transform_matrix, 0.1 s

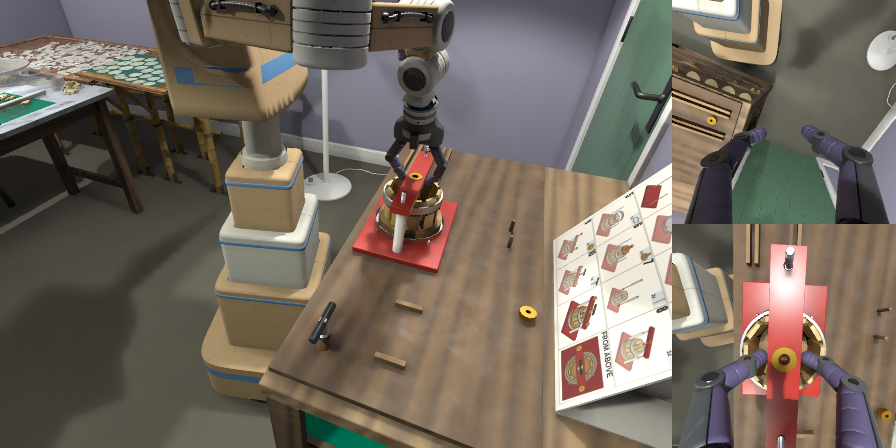R 400 -233 968, 6 21 -97, 97 -25 1, 38, tips 0 -27 145, 0 27 146. L 365 336 1050, -1 0 -100, -18 98 0, 40, tips 0 29 146, 0 -28 147. Base. Camera 334 -966 1394, -11 79 -61, 99 13 0
right matrix: 0.246 0.967 0.065 0.400 0.943 -0.255 0.213 -0.233 0.222 0.009 -0.975 0.968; gripper: 0.038; thumb: 0.000 -0.027 0.145; index: 0.000 0.027 0.146
left matrix: -0.984 -0.177 -0.005 0.365 -0.177 0.984 -0.002 0.336 0.006 -0.001 -1.000 1.050; gripper: 0.040; thumb: 0.000 0.029 0.146; index: 0.000 -0.028 0.147
base: 0.000 0.000 0.000

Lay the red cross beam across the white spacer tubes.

right matrix: 0.247 0.967 0.064 0.400 0.943 -0.255 0.212 -0.233 0.222 0.008 -0.975 0.968; gripper: 0.049; thumb: 0.000 -0.033 0.146; index: 0.000 0.032 0.146
left matrix: -0.984 -0.177 -0.005 0.365 -0.177 0.984 -0.002 0.336 0.006 -0.002 -1.000 1.050
